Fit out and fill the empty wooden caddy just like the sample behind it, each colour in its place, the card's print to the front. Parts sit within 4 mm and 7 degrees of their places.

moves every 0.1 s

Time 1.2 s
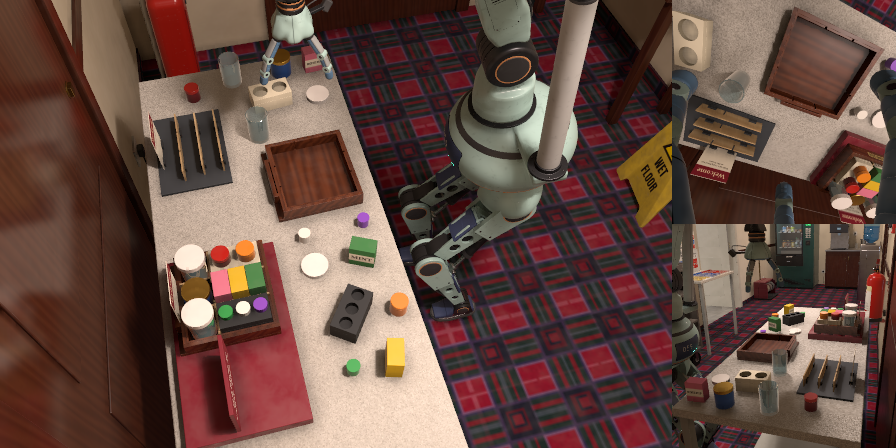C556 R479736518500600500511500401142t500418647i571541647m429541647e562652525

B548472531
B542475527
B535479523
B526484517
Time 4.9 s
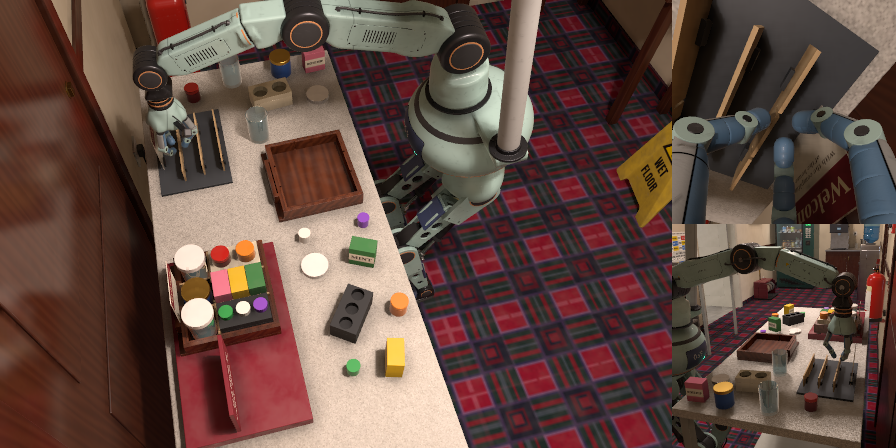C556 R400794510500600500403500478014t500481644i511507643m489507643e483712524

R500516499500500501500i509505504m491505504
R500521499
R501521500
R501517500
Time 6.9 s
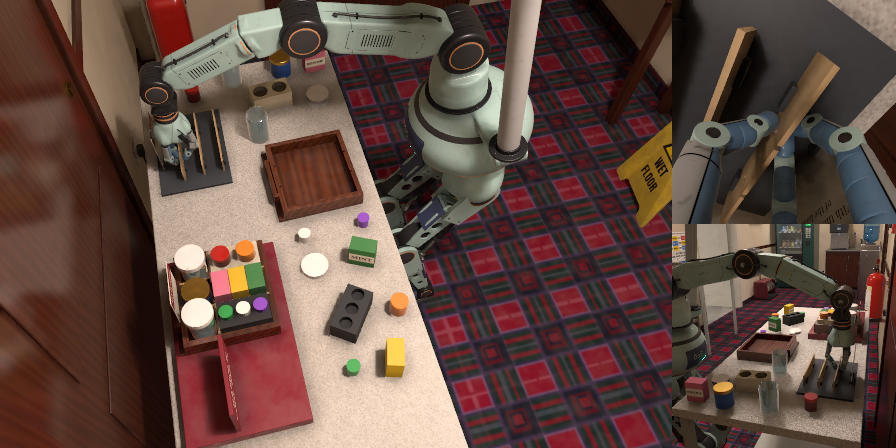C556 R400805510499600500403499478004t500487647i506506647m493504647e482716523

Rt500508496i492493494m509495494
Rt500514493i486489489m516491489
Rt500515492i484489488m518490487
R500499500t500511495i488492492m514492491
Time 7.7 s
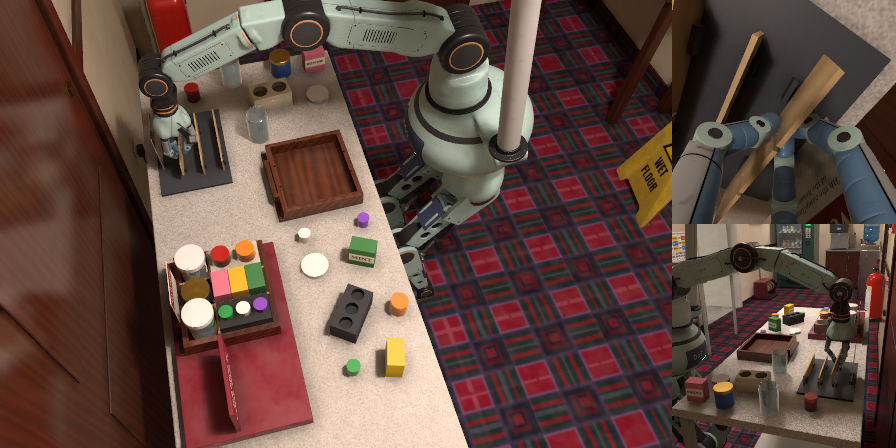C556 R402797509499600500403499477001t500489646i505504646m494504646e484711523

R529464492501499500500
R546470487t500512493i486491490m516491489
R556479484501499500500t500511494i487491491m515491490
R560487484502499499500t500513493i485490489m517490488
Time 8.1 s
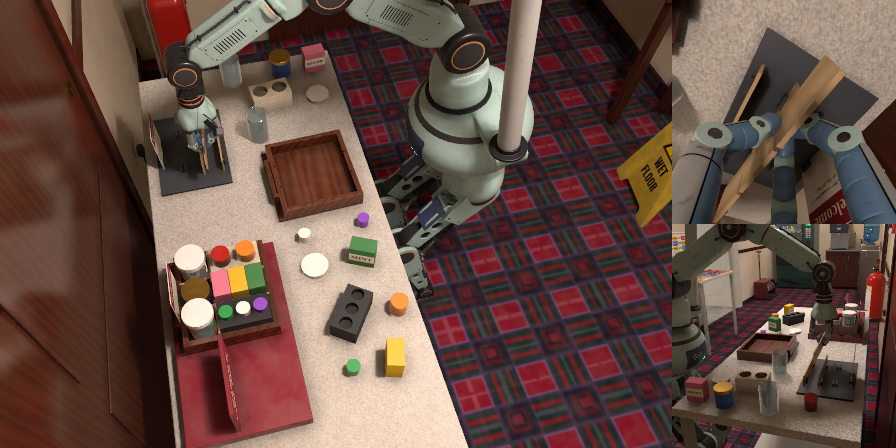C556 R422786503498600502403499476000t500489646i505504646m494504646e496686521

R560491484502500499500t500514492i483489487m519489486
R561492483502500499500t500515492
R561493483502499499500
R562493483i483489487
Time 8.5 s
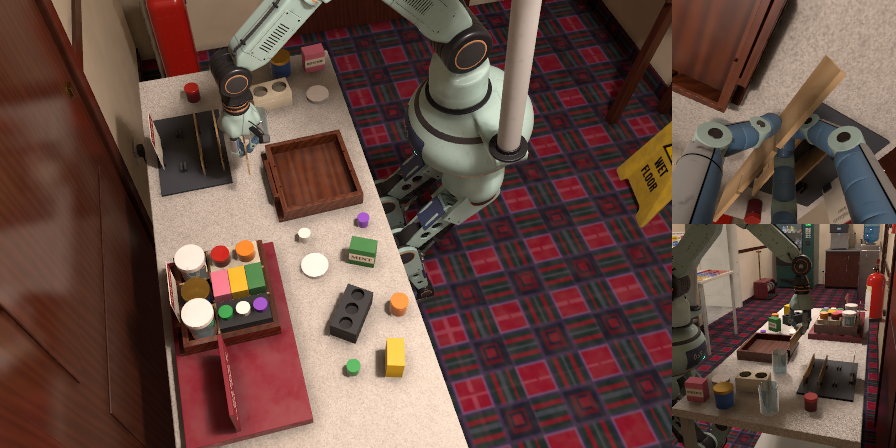C556 R449782496498600504403499475000t500489646i505504645m494503646e512669519

R561493483501499500500
R561495483502499500500
R558502483
R552511485501500499500
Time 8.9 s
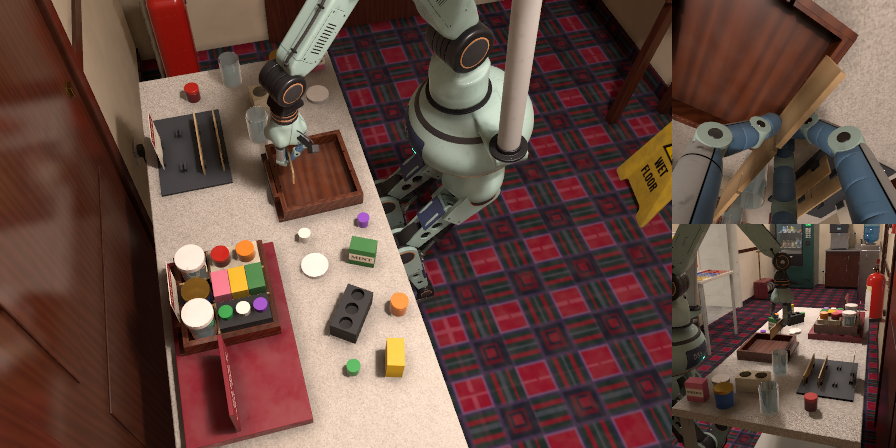C556 R475782488497600506403499474000t500489646i505504645m494503646e527659518

R535524490
R517532495
R505527498
R501515500500499499500
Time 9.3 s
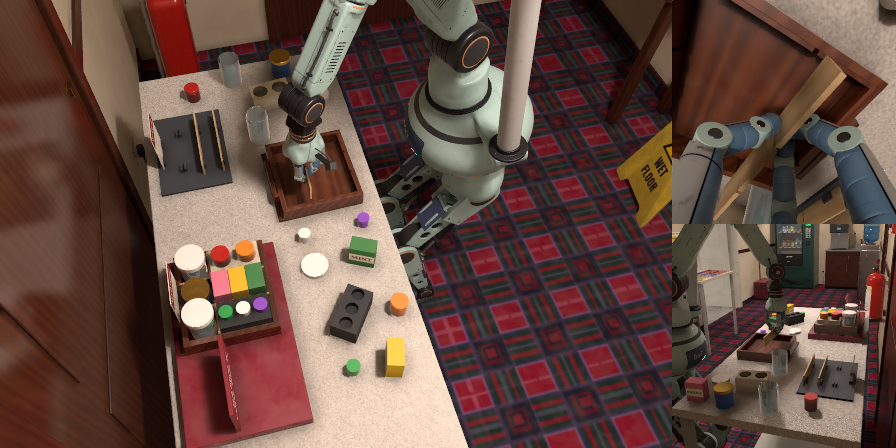C556 R482793486498600507403500474000t500489646i505504645m494503646e525661514

R500506500t500513493i486490489m517490488
R499502500500500500500t500510495i488492492m514492491
hold
R500500500
hold
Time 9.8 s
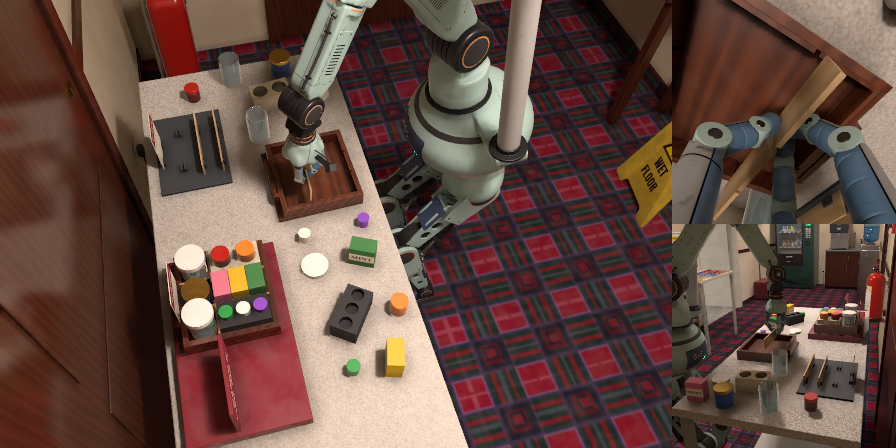C556 R482794486498600507404500474000t500489646i505504645m494503646e524662513

R501500500503497500500
R501501501506494500500
R502503501505496500500
R502504501
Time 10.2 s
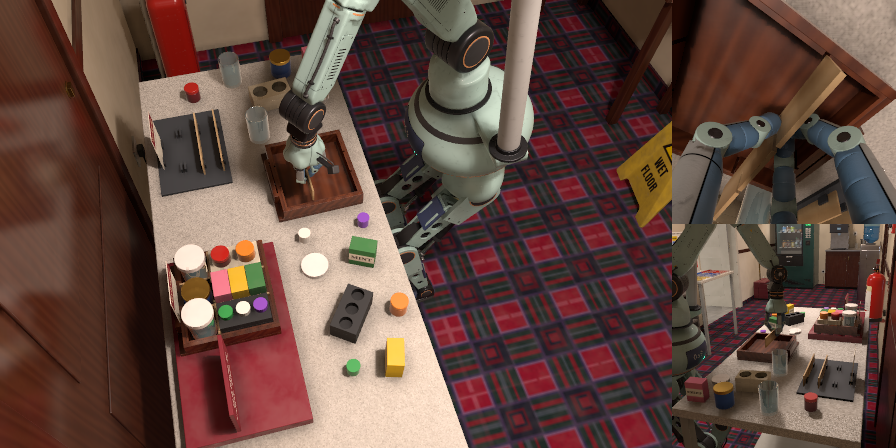C556 R482795487498599513405502468000t500489646i505504645m494503646e524663511

R499504500
R496503499
R499502500
R503501501
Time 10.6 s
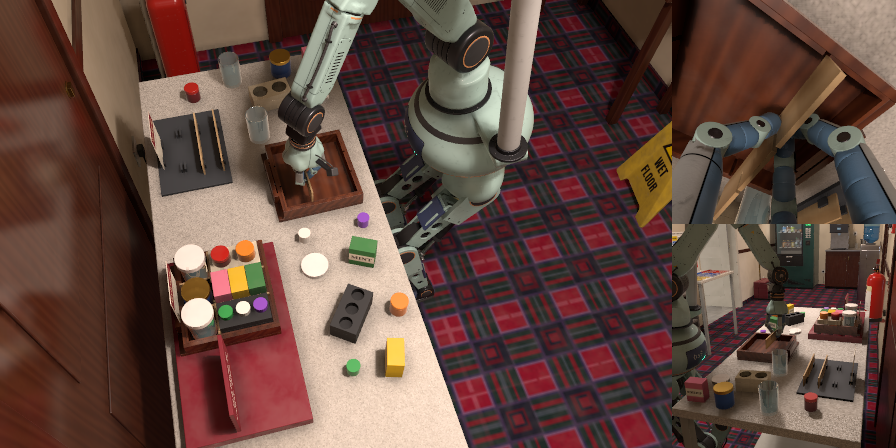C556 R482796487498599513405502469000t500489646i505504645m494503646e523664511

R501501500
R497501499
R499502500
R503502501
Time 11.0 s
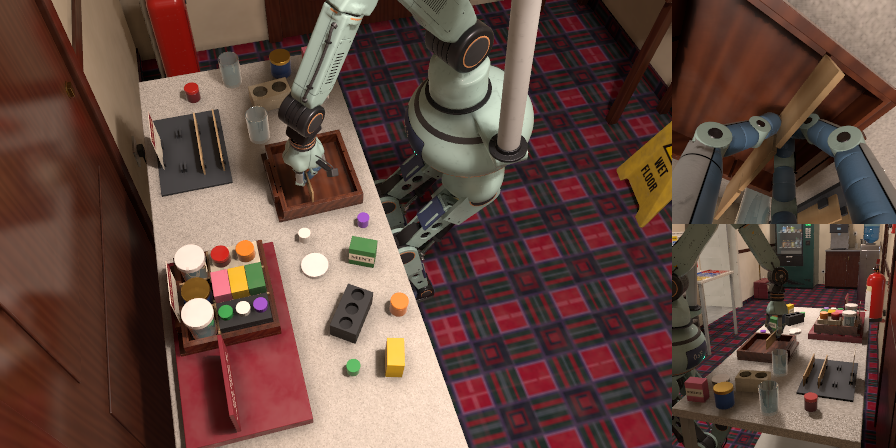C556 R482797487498599513405502469000t500489646i505504645m494503646e522664510

R502502500499500500500
R498502498
R499503499498500499500
R502503500498500499500
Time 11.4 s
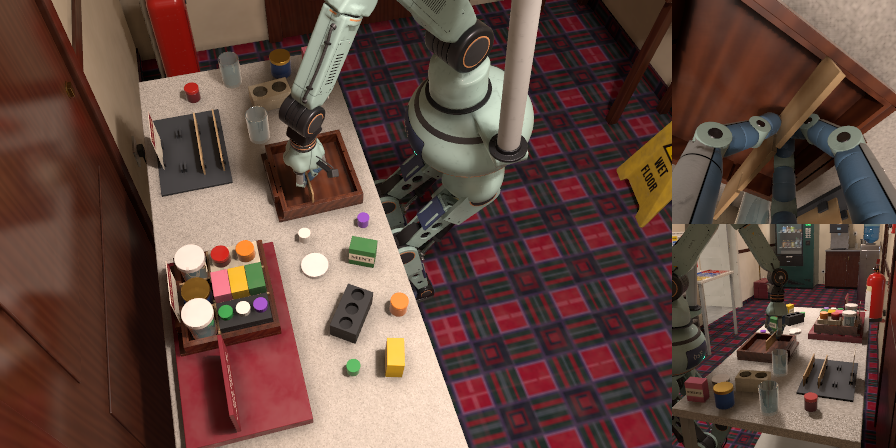C556 R482797486498599512405502468000t500489646i505504645m494503646e522665510

R500502499
R498502498499500500500
R500502499t500512493i486491490m516491489
R503502500t500514492i485490488m518490487
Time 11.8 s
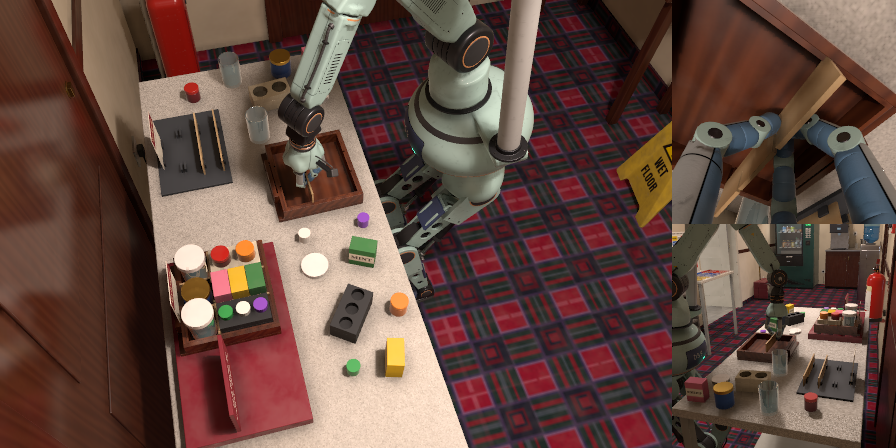C556 R482798486499600510405502469000t500489646i505504645m494503646e521665511

R501501499499500500500t500515491i483489487m520489485
R498501498t500515492
R499502499
R502502500499500499500m519489486
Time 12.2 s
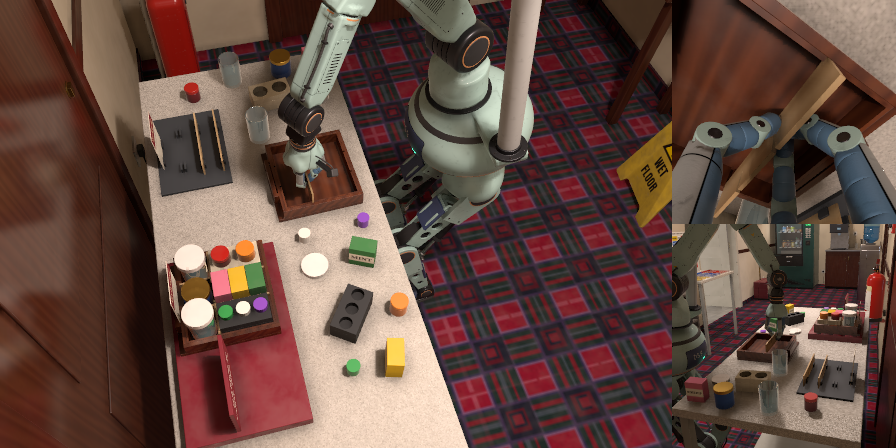C556 R482799486499600509405502469000t500489646i505504645m494503646e521665511

R501502500
R499502500498500500500
R499503500
R500502500499500500500
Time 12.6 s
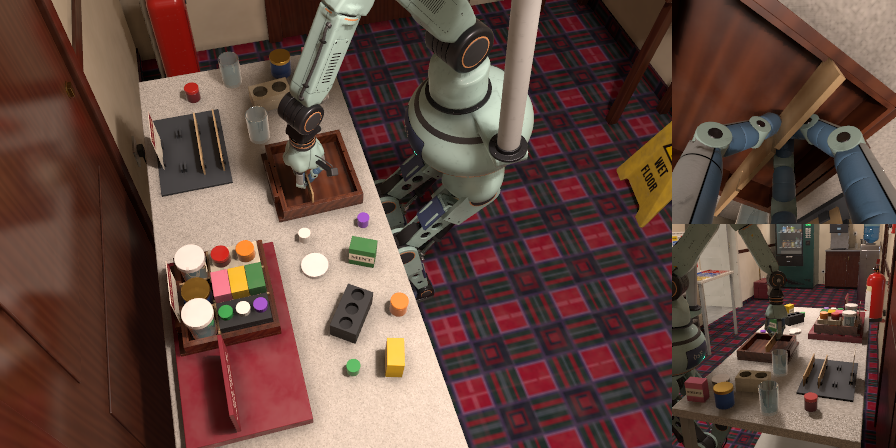C556 R482800487499600506405501468000t500489646i505504645m494503646e521665511

Rt500511495i489492493m514492491
Rt500512494i487491491m516491490
Rt500511494i489492492m514492491
Rt500512494i487492491m515492490
R500501499t500513493i486491490m516491489
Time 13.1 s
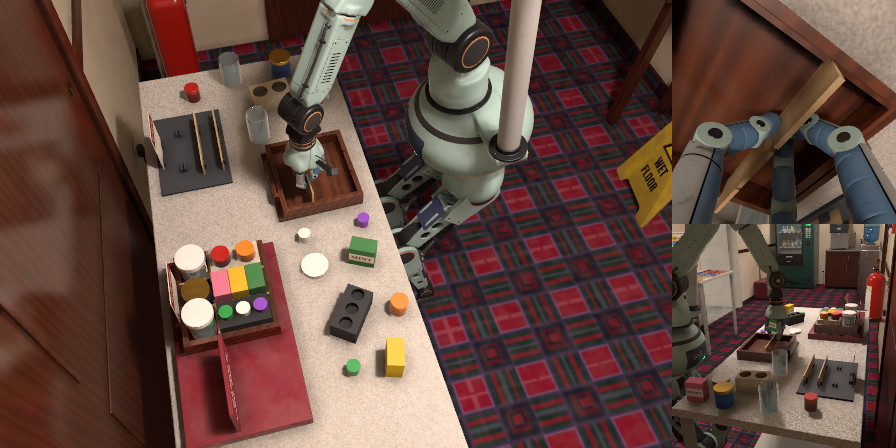C556 R482800487499600506405501468000t500489646i505504645m494503646e521665511

R501504498503500499500t500514492i485490489m518490487
R501507498506500498500t500515491i483489487m520489485
R500508498505500499500
R500508498
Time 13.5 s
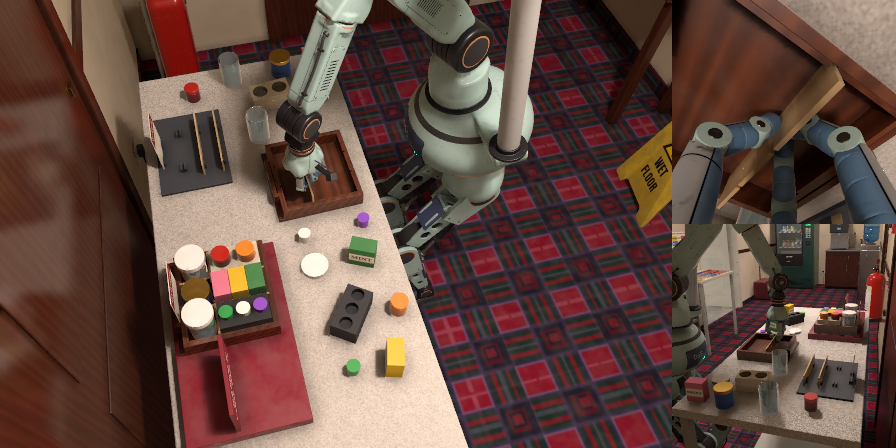C556 R482802486501599512405505469000t500489646i505504645m494503646e519668509

R501506499
R501505499
R500505500
hold
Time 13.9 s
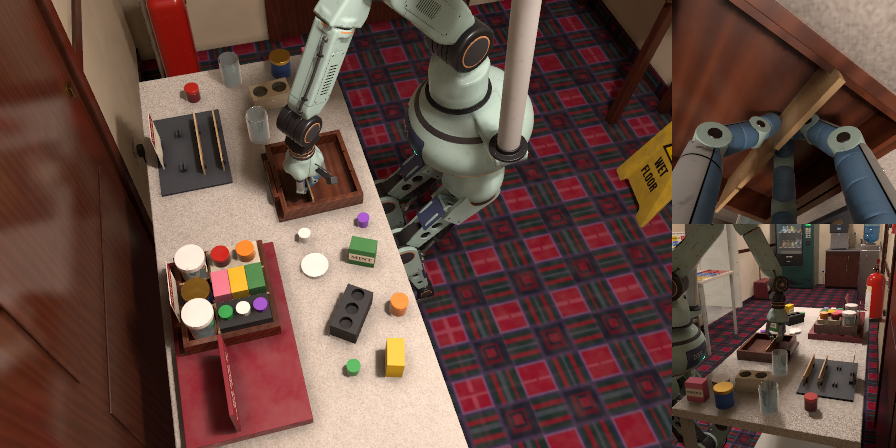C556 R482805486501599512405505468000t500489646i505504645m494503646e517669508

R500502500t500513493i486491490m517491488
Rt500511494i488492491m515492490
hold
Rt500513493i486490490m517490488
Rt500511495i488492492m513492491
Rt500504499i496497498m505497498
Rt500499500i501501500m499501500
Rt500497500i503502500m497502500
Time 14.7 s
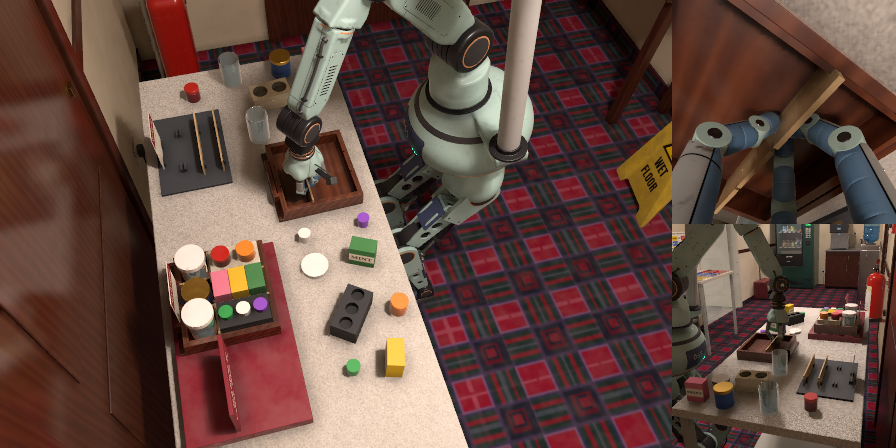C556 R482805486501599512405505468001t500488647i505504645m494503646e517669508

Rt500495499i504502499m496502499
Rt500487500i511506501m488507500
Rt500489500i511505501m488507500
Rt500495501i510505502
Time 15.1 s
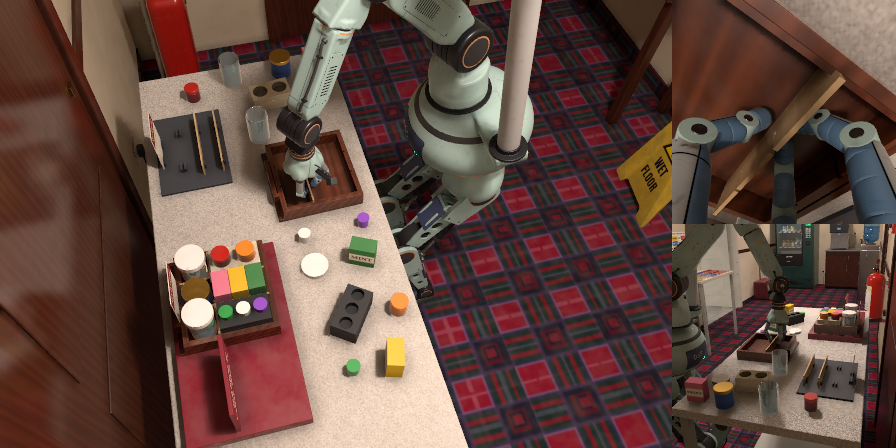C556 R482805486501599512405505468022t500477646i514509646m485509646e517670507

hold
hold
R500498500
R500492500i501500500
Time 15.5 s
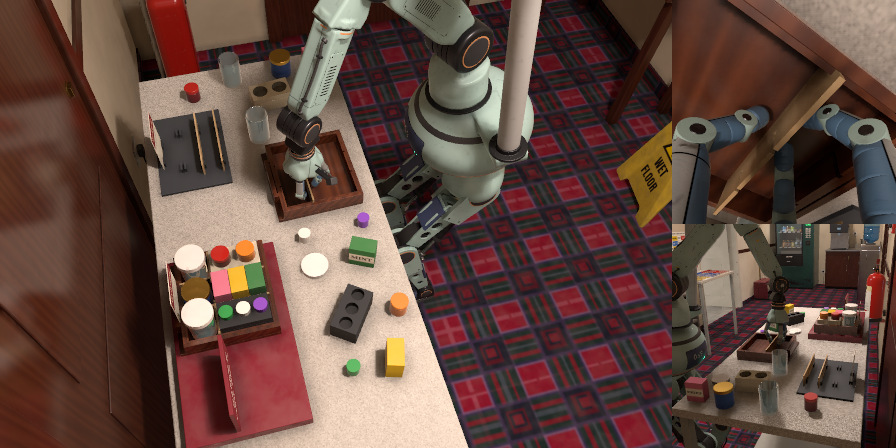C556 R482805486501599512405505468030t500477647i519512647m480512646e517669508

R499484501
R492472505
R482464510
R466474519499501500500
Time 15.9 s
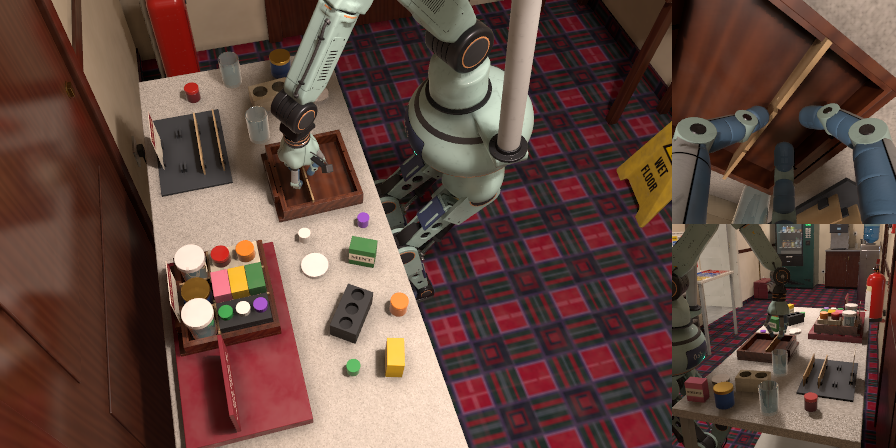C556 R478794489501599512405504468030t500477647i520512647m480512646e522664513

R450488526497502500500
R444496530497503500500
R444497530497504501500
R444496531497504501500
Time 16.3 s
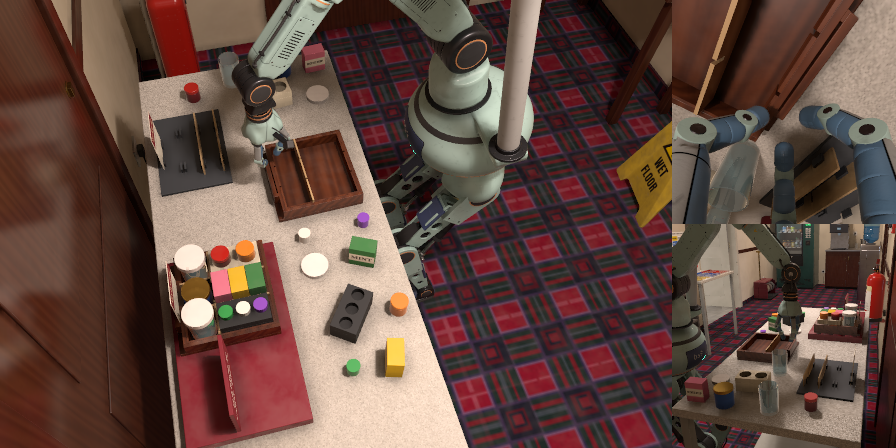C556 R456790501501600507404503472030t500477647i520512647m480512646e513668519

R444496531496503501500
R444497530496503501500
R446498529497503501500
R458504523498502501500
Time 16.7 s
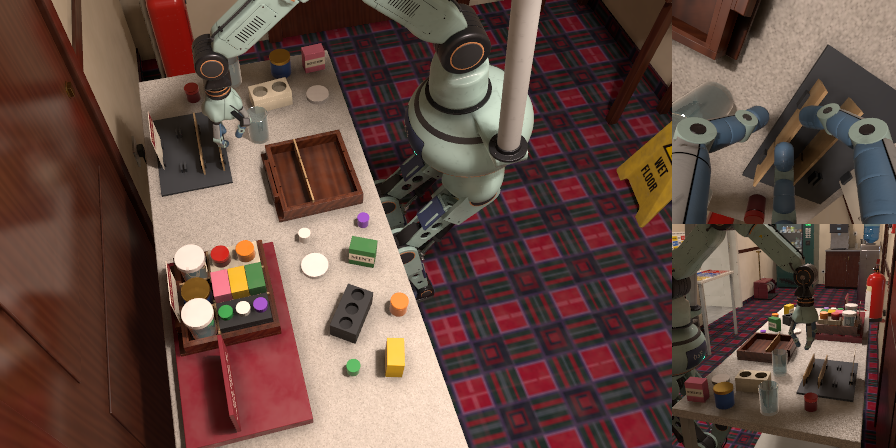C556 R432788515501600501403501477030t500477647i520512647m480512646e502678526

R472511515
R486513507500501501500
R495511502
R500506500
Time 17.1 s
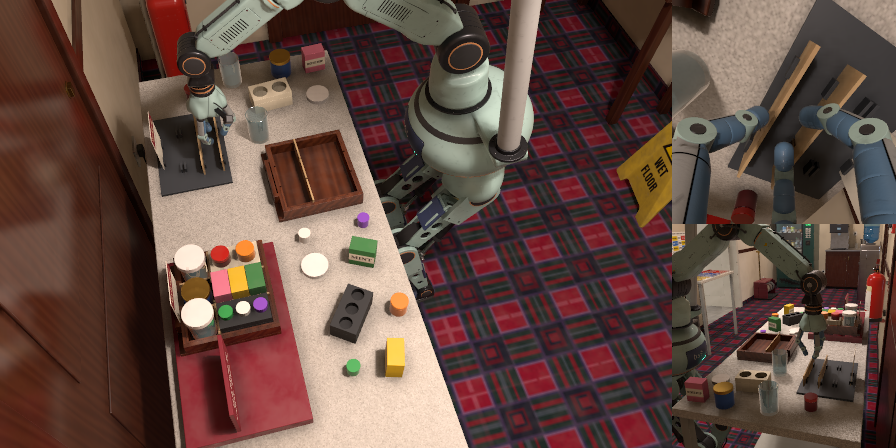C556 R424793519501600500402501478030t500477647i520512647m480512646e496684528

hold
hold
hold
R500509500500499500500
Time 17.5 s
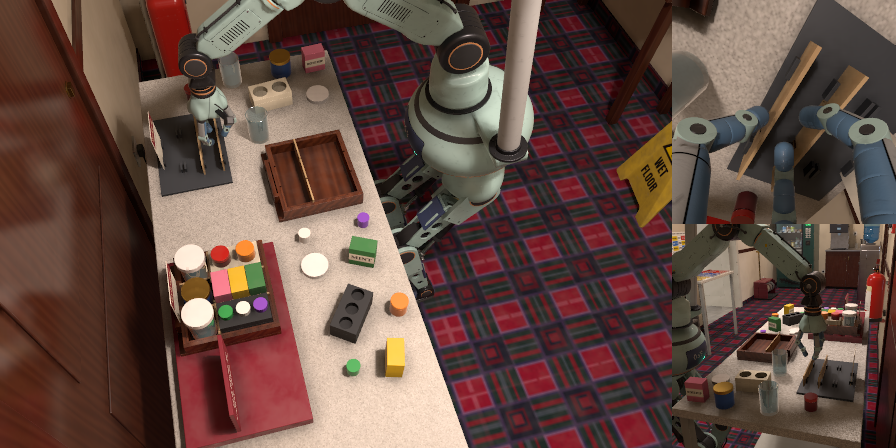C556 R424794519500600500402500478030t500477647i520512647m480512646e496684528

R501518499
R501523499500499501500
R501523500
R501517501500500500500
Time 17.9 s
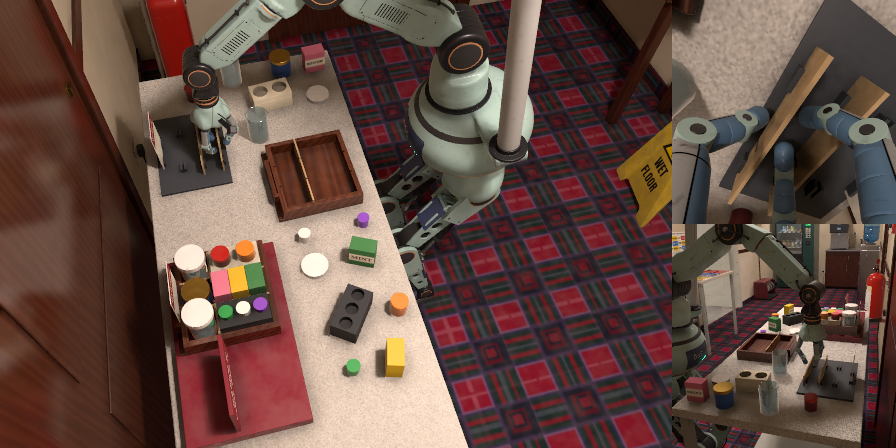C556 R424803519500600500403500477030t500477647i520512647m480512646e493688527

R500511500
R500505500
hold
hold
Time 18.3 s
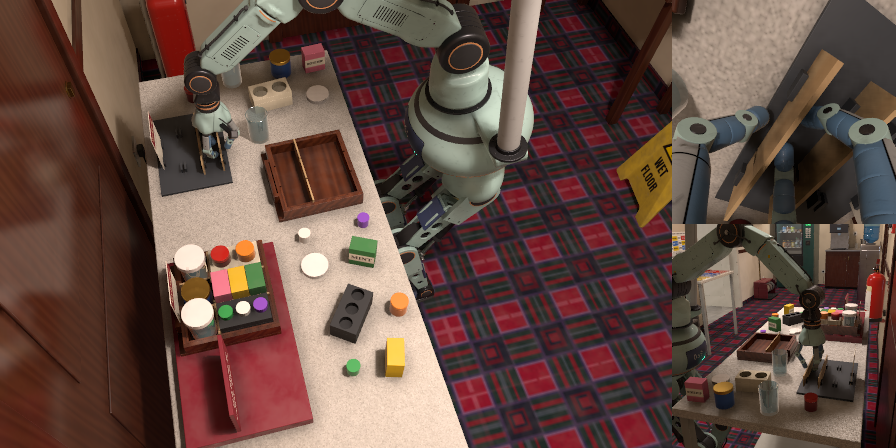C556 R424805519500600500403500477030t500477647i520512647m480512646e492690527

Rt500506500i495497500m503498501
hold
Rt500506500m504498501
Rt500506500i495497500m505497500
